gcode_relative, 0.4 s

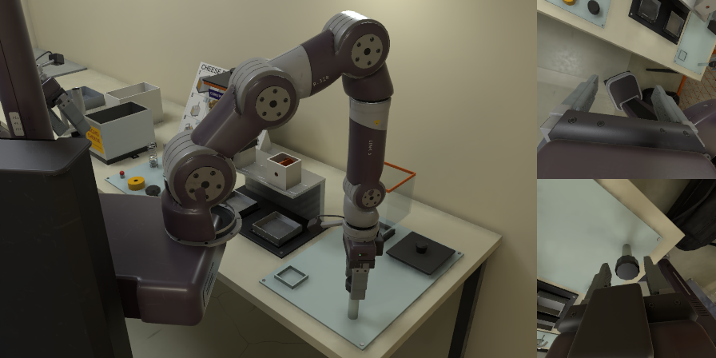R 186 -462 94, 0 1 -100, -99 -13 0, 60. L 367 189 338, 17 -40 -90, -49 -83 27, 94. Base. Camera -637 -394 792, 87 11 -49, 12 -99 -2

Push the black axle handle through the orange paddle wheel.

T1 G91 G1 X-0.6 Y-0.6 Z-1.1 A0.1 B0.1 C0.0 S15.0
